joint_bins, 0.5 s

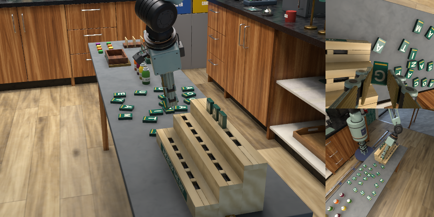R joints 13 49 100 -41 46 22, 740 -331 172, -21 -44 -87, 1 -90 45, 35. Torso joints 226. Camera 1034 858 642, -20 -90 -39, -97 23 -2

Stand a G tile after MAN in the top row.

109 139 96 180 203 94 36 128
